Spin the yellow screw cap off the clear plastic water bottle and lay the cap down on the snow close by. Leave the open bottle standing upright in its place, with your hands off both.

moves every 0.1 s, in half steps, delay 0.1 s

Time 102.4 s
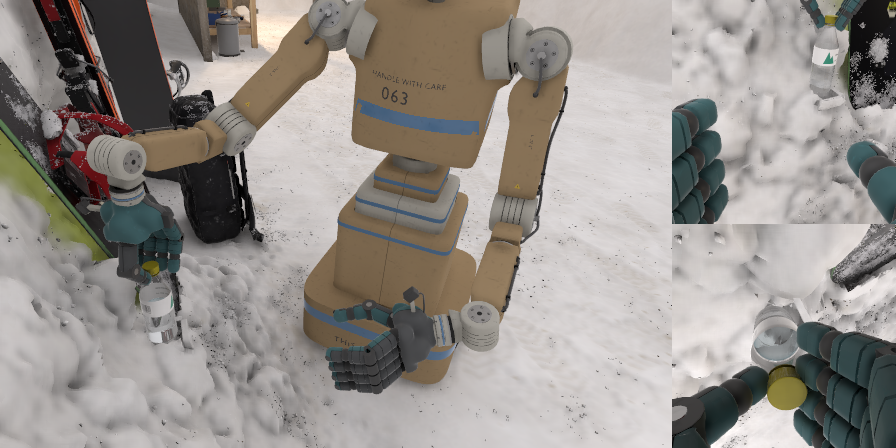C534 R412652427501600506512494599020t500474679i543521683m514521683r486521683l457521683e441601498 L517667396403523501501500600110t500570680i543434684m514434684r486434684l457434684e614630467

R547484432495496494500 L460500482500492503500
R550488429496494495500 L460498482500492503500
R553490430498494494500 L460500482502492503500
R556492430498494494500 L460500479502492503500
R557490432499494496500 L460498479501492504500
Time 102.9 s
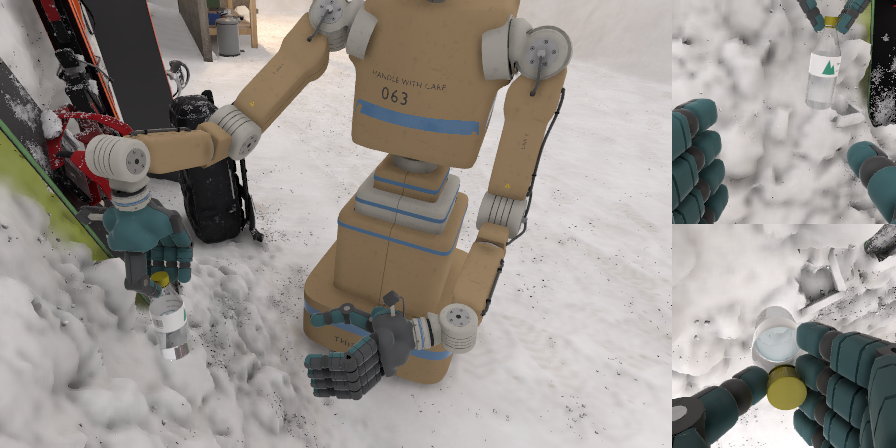C534 R425646410507600503507496600020t500474679i543521683m514521683r486521683l457521683e448598483 L506666391402519494494499600110t500570680i543434684m514434684r486434684l457434684e606630464

R561488434502494496500 L460498479501492504500
R565486436503494498500 L462500478502492503500
R567488439506494498500 L462500478502492503500
R568486444507492500500 L463502480501492502500
R569484442507492503500 L463504483501494502500
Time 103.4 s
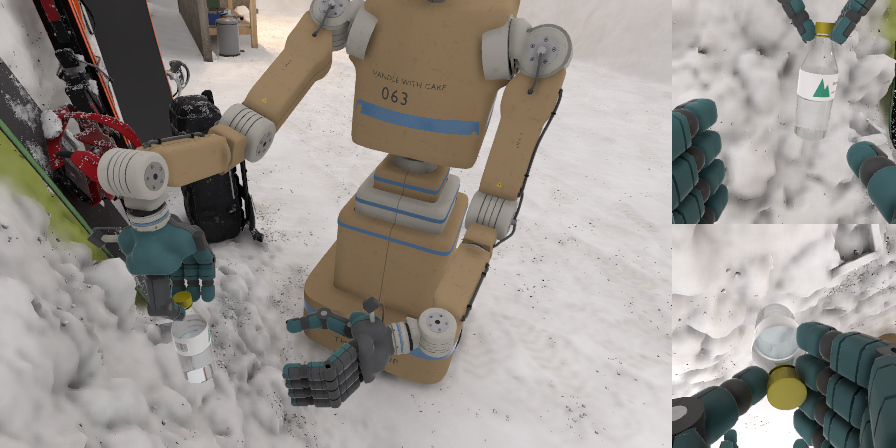C534 R443643393509599507501493600020t500474679i543521683m514521683r486521683l457521683e459590466 L495665385402515487487497599110t500569680i543434684m514434684r486434684l457434684e598628460

R568484444504494502500 L465506489502496499500
R566484445503494500500 L467506492
R558486453503492500500 L474508494500498500500
R549488462500494500500 L478506496
R525494477
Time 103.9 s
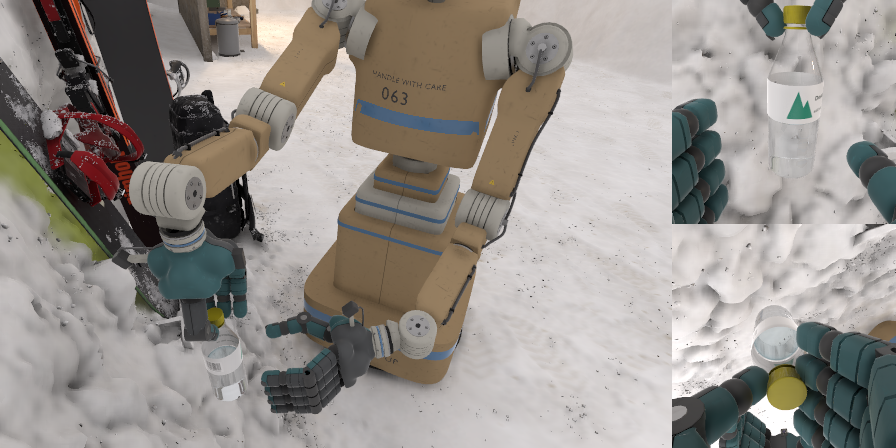C534 R462638379507599513494488599020t500474679i543521683m514521683r486521683l457521683e473575451 L486665381402515484484496599110t500569680i543434684m514434684r486434684l457434684e591625456

L494504499
hold
hold
R499502498
hold
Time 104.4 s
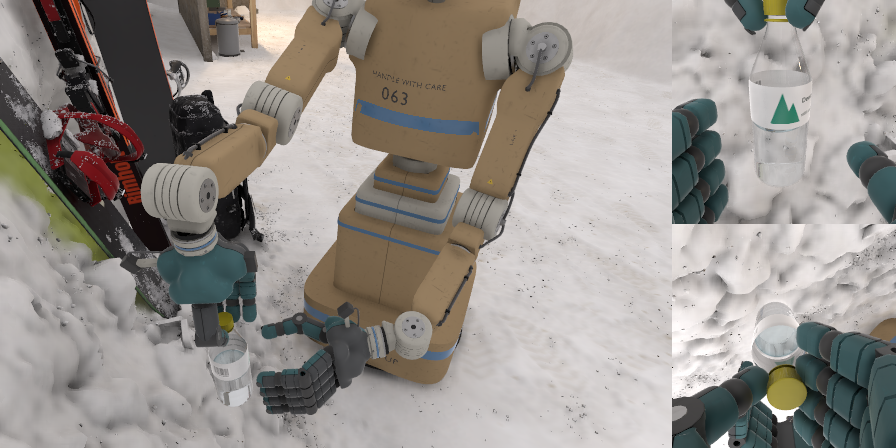C534 R465637376507599512493489599020t500474679i543521683m514521683r486521683l457521683e475572449 L485665381402514484483496599110t500569680i543434684m514434684r486434684l457434684e590624455

hold
hold
hold
hold
hold
